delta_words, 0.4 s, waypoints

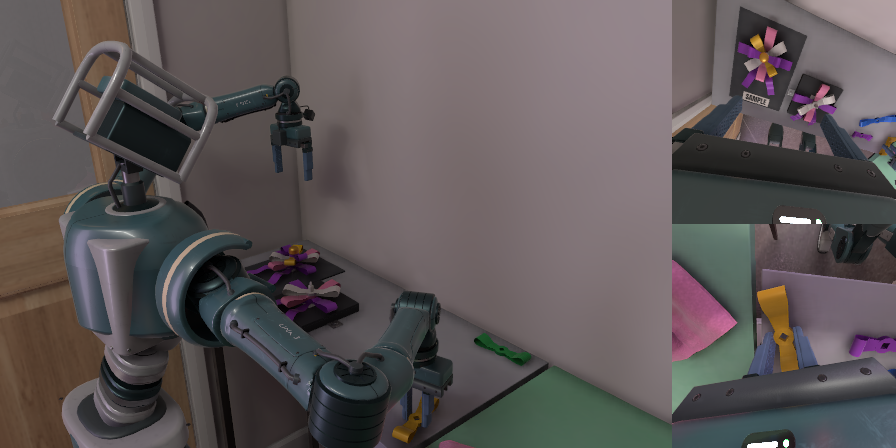R 115 664 796, 0 100 0, -82 0 57, 26. L -126 373 1389, 0 100 1, 68 0 -73, 110. Base. Camera 689, -1 35 94, 100 4 0

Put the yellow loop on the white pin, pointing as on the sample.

R left 6 up 72 away 11 ccw 4 close 5 L right 0
